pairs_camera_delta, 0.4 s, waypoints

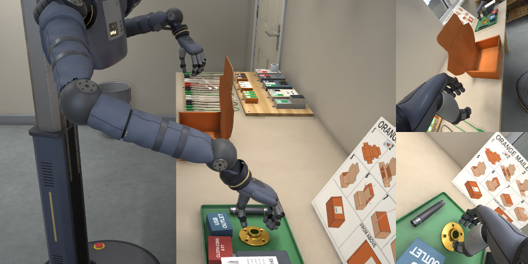R 141 216 1065, -3 92 40, 97 -6 22, 43, tips 15 18 124, 21 76 125, 4 76 126, -12 77 121, -28 78 110. L -34 -239 1735, -2 92 40, -72 -29 63, 38, tips 15 -20 124, 21 -74 125, 4 -74 125, -13 -74 122, -27 -76 109. Base. Camera 1505, 3 -92 -40

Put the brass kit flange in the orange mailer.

R: position x=-1 y=+24 z=+11 grip=+1 thumb thumb_x=+0 thumb_y=+0 thumb_z=+0 middle middle_x=+0 middle_y=+0 middle_z=+0 ring ring_x=+0 ring_y=+0 ring_z=+0 little little_x=+0 little_y=+0 little_z=+0 | L: position x=+0 y=+0 z=+0 grip=-1 thumb thumb_x=+0 thumb_y=+0 thumb_z=+0 index index_x=+0 index_y=-1 index_z=+0 middle middle_x=+0 middle_y=+0 middle_z=+0 ring ring_x=+0 ring_y=+0 ring_z=+0 little little_x=+0 little_y=+0 little_z=+0 | base forward=+0 left=+0 turn_left=+0.0
